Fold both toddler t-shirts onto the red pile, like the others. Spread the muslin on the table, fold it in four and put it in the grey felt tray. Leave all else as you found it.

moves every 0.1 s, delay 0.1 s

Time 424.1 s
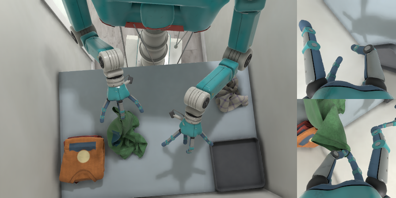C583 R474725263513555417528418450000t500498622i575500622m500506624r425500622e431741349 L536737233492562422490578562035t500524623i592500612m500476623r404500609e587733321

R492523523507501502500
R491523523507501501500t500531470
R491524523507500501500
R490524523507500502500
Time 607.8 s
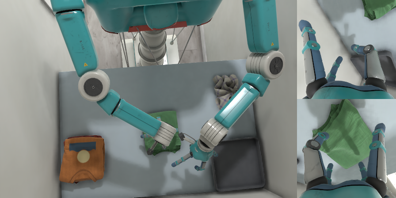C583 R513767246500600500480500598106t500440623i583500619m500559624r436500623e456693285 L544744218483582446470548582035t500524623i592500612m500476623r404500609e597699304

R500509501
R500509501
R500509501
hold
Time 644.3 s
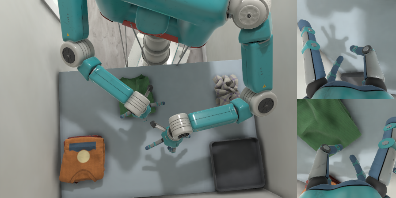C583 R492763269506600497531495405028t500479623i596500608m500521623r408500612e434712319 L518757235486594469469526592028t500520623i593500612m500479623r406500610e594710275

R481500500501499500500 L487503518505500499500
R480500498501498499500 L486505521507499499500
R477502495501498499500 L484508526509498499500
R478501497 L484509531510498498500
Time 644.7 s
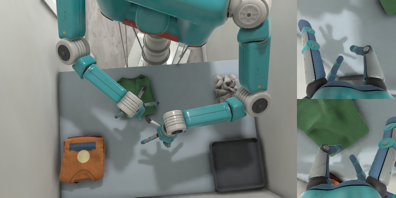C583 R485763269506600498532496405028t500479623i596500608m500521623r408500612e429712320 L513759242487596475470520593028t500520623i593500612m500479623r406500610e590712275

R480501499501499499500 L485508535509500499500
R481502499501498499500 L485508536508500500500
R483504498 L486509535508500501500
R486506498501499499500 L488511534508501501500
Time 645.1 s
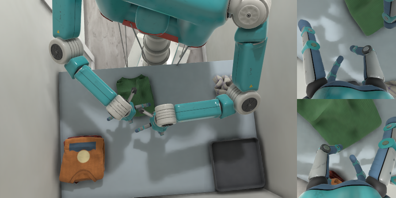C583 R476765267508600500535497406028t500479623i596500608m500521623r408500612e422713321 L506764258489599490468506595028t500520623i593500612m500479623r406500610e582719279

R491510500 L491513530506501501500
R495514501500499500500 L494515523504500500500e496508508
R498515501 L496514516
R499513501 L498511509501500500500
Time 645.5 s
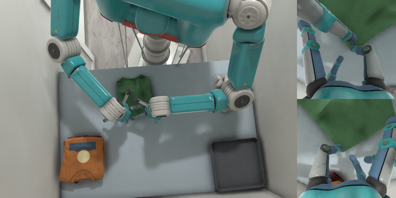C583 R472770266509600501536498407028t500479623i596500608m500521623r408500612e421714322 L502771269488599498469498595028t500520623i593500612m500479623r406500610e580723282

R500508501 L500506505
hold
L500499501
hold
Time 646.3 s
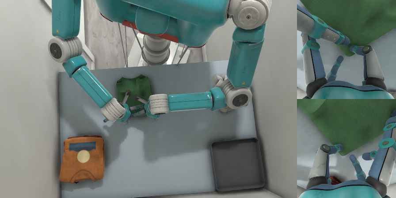C583 R472773266509600501536497407028t500479623i596500608m500521623r408500612e422715323 L502773271488599499469497595028t500520623i593500612m500479623r406500610e580723283

Re513516510
R501499501e518519513
Re520517513
R501499501e521515512
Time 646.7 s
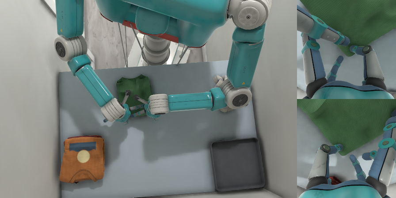C583 R472773266509600501536497407028t500479623i596500608m500521623r408500612e429722328 L502773271488599499469497595028t500520623i593500612m500479623r406500610e580723283

Re522513512
Re519510509
hold
R500499501
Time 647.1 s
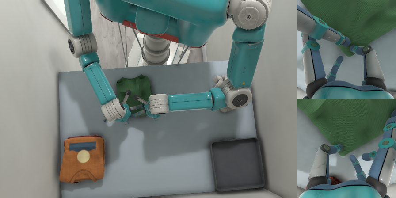C583 R472773266509600501536497407028t500479623i596500608m500521623r408500612e436726331 L502773271488599499469497595028t500520623i593500612m500479623r406500610e580723283

hold
hold
R500502500 L500502501
R500505500 L500505501
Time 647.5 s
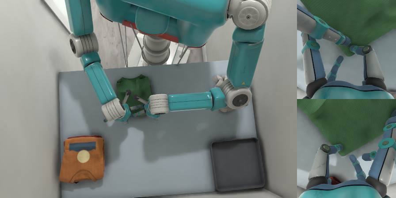C583 R472773266509600501536497407028t500479623i596500608m500521623r408500612e436726331 L502773271488599499469497595028t500520623i593500612m500479623r406500610e580724283

R500507500 L500507502
R501507500 L500507502
R501506500 L500507501501500501500
R500506499 L500506501
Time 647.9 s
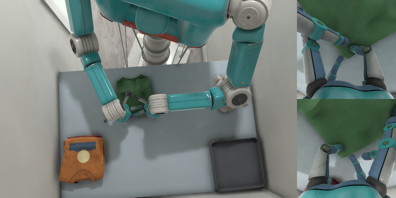C583 R472777266509600501536497407028t500479623i596500608m500521623r408500612e436726332 L502777271488599499469497595028t500520623i593500612m500479623r406500610e580725285

L500503501500500500500
hold
hold
Rt500501500
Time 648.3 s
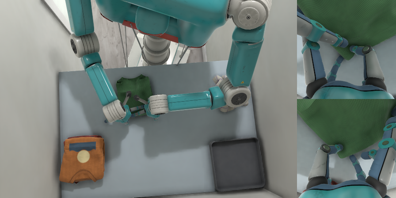C583 R472778266509600501536497407028t500479623i596500608m500521623r408500612e436726331 L502778271488599500469497595028t500520623i593500612m500479623r406500610e580725285

Lt500501500
Rt500501501
hold
R500500500 Lt500501501
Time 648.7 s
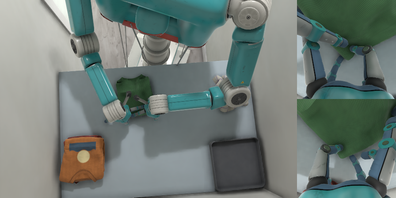C583 R472778266509600501536497407027t500480623i596500608m500521623r408500612e436726331 L502778271488599499469497595028t500520623i593500612m500479623r406500610e580725285

hold
R500499500500499500500t500499500
hold
hold
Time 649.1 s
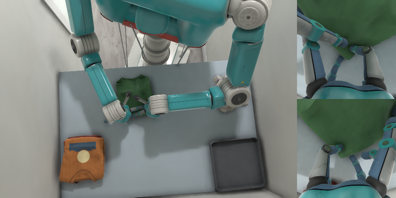C583 R472778266509600501537498407027t500480624i596500608m500521623r408500612e436726331 L502778271488599499469497595028t500521623i593500612m500479623r406500610e580725285

hold
R500501501t500500499 L500500500
L500501500
Lt500501500
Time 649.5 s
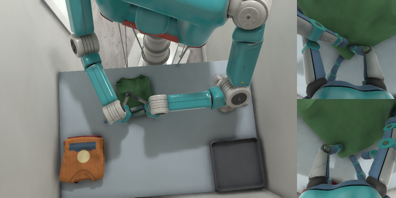C583 R472778266509600501537498407028t500479623i596500608m500521623r408500612e436726331 L502778271488599499469497595028t500521623i593500612m500479623r406500610e580725285

R500500500 L500500501
R500501500t500499501 L500501501
hold
hold
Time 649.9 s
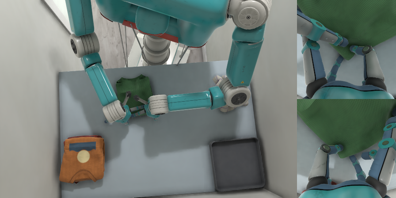C583 R472779266509600501537498407027t500480622i596500608m500521623r408500612e437726331 L502779271488599500469497595028t500521623i593500612m500479623r406500610e579725285

R500501500 L500501500
hold
hold
R500501501 Lt500502501
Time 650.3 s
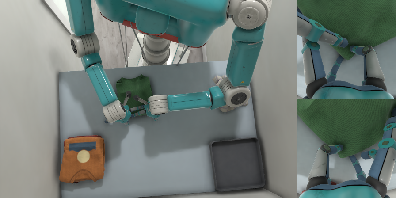C583 R472779266509600501537498407027t500480623i596500608m500521623r408500612e437726331 L502779271488599500469496595028t500520623i593500612m500479623r406500610e579725285

hold
Rt500498501
hold
hold
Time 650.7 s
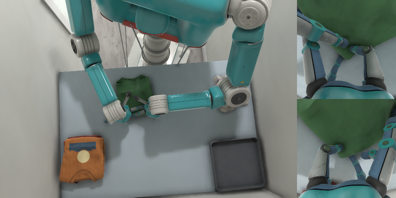C583 R472779266509600501537498407027t500480623i596500608m500521623r408500612e437726331 L502779271487599500469496595028t500520623i593500612m500479623r406500610e579725285

hold
hold
Rt500498502
Rt500504501m500495500 L500500501t500496501m500505500r498500498
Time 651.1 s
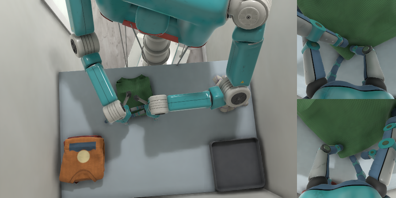C583 R472779266509600501537498407027t500480623i596500608m500521623r408500612e437726331 L502779271487599500469496595028t500520623i593500612m500479623r406500610e579725285

R500501502 L500500502
R500502503t500505500m500495500 L499501502t500495500
R499502503t500506500m500495500 L500501502t500494500m500505500
Rt500505500m500494500 L500501502t500495500m500505500
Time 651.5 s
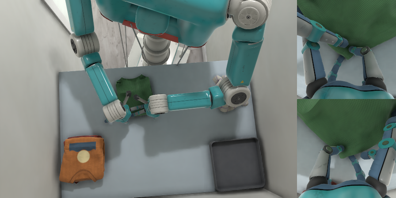C583 R472779266509600501537498407018t500485623i596500608m500517623r408500612e436726332 L501779272487599500469496595020t500516623i593500612m500483623r406500610e579725286

R499501502t500505500 L500502502t500495500m500505500
R499502503t500505500m500493499 L500502502t500494500m500506500
Rt500505500m500492499 L500502502t500499500m500507499
R500502503t500499500m500491498 L500502502m500508499
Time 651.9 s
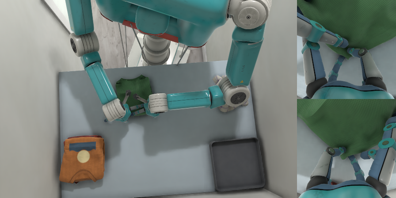C583 R471779267509600501537497407011t500490623i596500608m500515625r408500612e436727333 L501779273487599500469496595012t500511624i593500612m500486625r406500610e579726286

R499502503t500506497i500500501m500487494 L500502503m500509498
R499502503t500520487i497500503m500468477r498500498 Lm500509499
Rt500530476i495500504m500458458r501500501 Lm500509499
R500502502t500531472i493500506m500457452r503500503 Lt500488494i503500498m500520487r499500499
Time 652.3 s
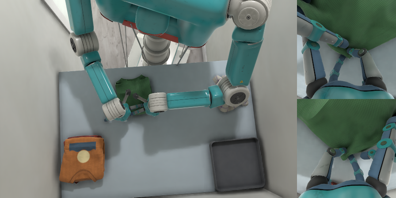C583 R471779268509600501537497407005t500493622i596500608m500511624r408500612e435727333 L501779273487599499469497595008t500511623i593500612m500489625r406500610e579726286

Rt500530473i493500505r504500503 Lt500475483i501500500m500537468r501500501
Ri495500504m500457453r504500503 Lt500466471i497500502m500544447r504500503
Rt500529474r504500503 Lt500468472i494500505m500543450r506500504
Ri496500503 Li494500505r506500504
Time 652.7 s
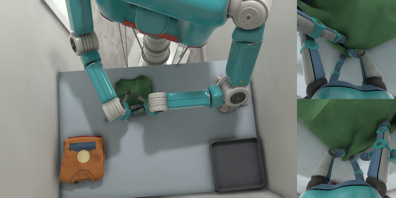C583 R471779268509600500537497407003t500494621i587500616m500511624r412500616e435727333 L501779273487599499469497595002t500508622i591500613m500493624r409500613e579726286

Ri498500501 Li496500503r506500504
Lr506500504
Lr506500503
Ri501500499 Li498500501r506500503
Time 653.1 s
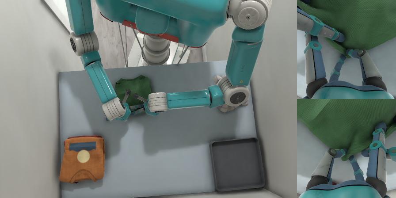C583 R471779268509600500537497407003t500494621i583500619m500511624r415500617e435727333 L501779273487599499469497595002t500508622i586500617m500493624r416500617e579726286

Lr506500503
Lr505500503
Li497500501r504500502
Li496500502r503500502
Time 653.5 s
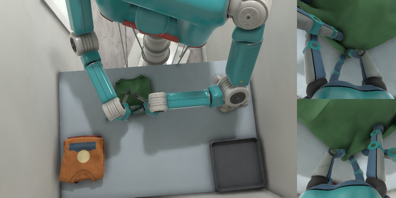C583 R471779268509600500537497407003t500494621i581500620m500511624r415500618e435727333 L501779273487599499469497595002t500508622i584500618m500493624r422500621e579726286

Li495500503
Li495500503
hold
Li498500501
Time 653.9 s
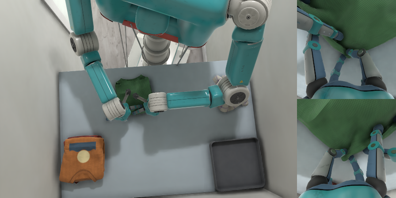C583 R471779268509600500537497407003t500494621i581500620m500511624r415500618e435727333 L501779273487599499469497595002t500508622i579500621m500493624r424500622e579726286

hold
hold
Li499500500
hold
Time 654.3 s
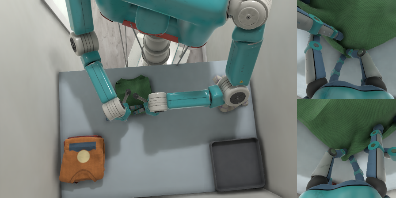C583 R471779268509600500537497407003t500494621i581500620m500511624r415500618e435727333 L501779273487599499469497595002t500508622i578500621m500493624r424500622e579726286

hold
Li498500501
hold
hold
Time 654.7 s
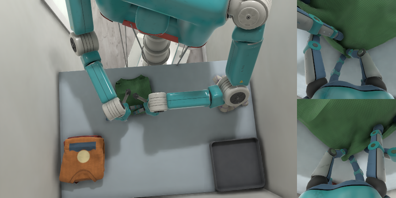C583 R471779268509600500537497407003t500494621i581500620m500511624r415500618e435727333 L501779273487599499469497595002t500508622i577500621m500493624r424500622e579726286

hold
hold
hold
hold
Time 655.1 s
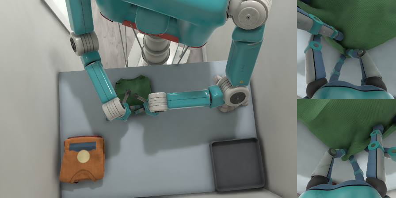C583 R471779268509600500537497407003t500494621i581500620m500511624r415500618e435727333 L501779273487599499469497595002t500508622i576500622m500493624r424500622e579726286

hold
hold
hold
hold
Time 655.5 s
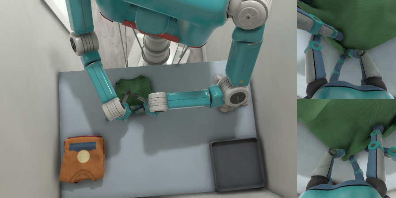C583 R471779268509600500537497407003t500494621i581500620m500511624r415500618e435727333 L501779273487599499469497595002t500508622i576500622m500493624r424500622e579726286

hold
hold
hold
hold
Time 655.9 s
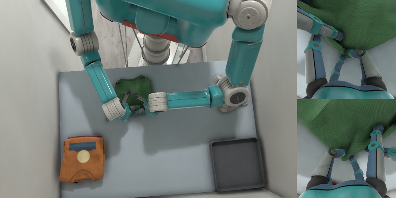C583 R471779268509600500537497407003t500494621i581500620m500511624r415500618e435727333 L501779273487599499469497595002t500508622i576500622m500493624r424500622e579726286

hold
hold
hold
hold
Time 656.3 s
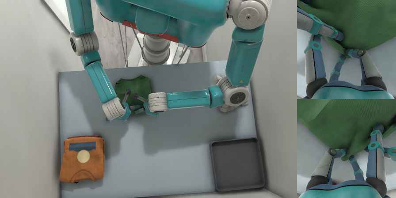C583 R471779268509600500537497407003t500494621i581500620m500511624r415500618e435727333 L501779273487599499469497595002t500508622i576500622m500493624r424500622e579726286

hold
hold
hold
hold
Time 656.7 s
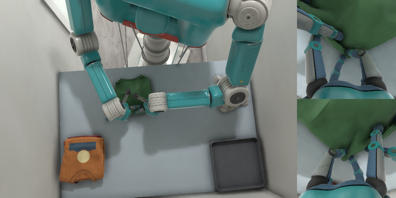C583 R471779268509600500537497407003t500494621i581500620m500511624r415500618e435727333 L501779273487599499469497595002t500508622i576500622m500493624r424500622e579726286

hold
hold
hold
hold
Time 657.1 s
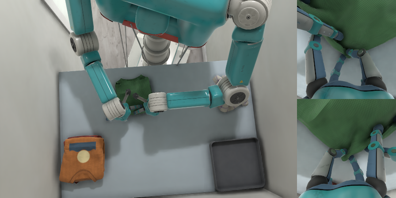C583 R471779268509600500537497407003t500494621i581500620m500511624r415500618e435727333 L501779273487599499469497595002t500508622i576500622m500493624r424500622e579726286

hold
hold
hold
hold
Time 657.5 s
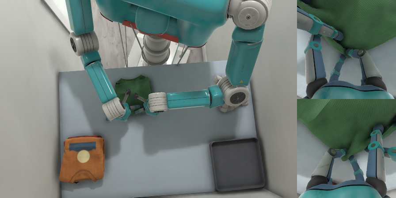C583 R471779268509600500537497407003t500494621i581500620m500511624r415500618e435727333 L501779273487599499469497595002t500508622i576500622m500493624r424500622e579726286

hold
hold
hold
hold
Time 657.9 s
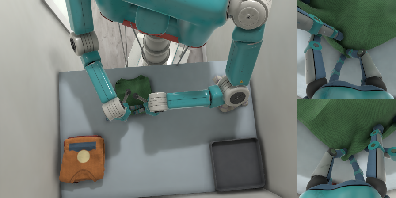C583 R471779268509600500537497407003t500494621i581500620m500511624r415500618e435727333 L501779273487599499469497595002t500508622i576500622m500493624r424500622e579726286

hold
hold
hold
hold
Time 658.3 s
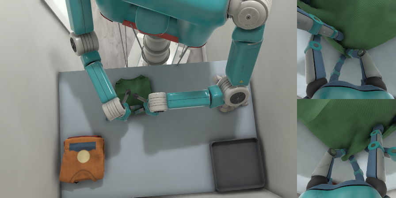C583 R471779268509600500537497407003t500494621i581500620m500511624r415500618e435727333 L501779273487599499469497595002t500508622i576500622m500493624r424500622e579726286

hold
hold
hold
hold
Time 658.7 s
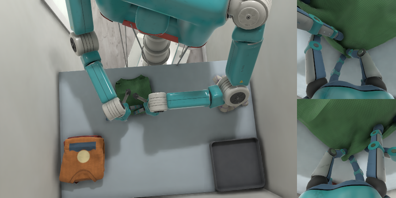C583 R471779268509600500537497407003t500494621i581500620m500511624r415500618e435727333 L501779273487599499469497595002t500508622i576500622m500493624r424500622e579726286

hold
hold
hold
hold
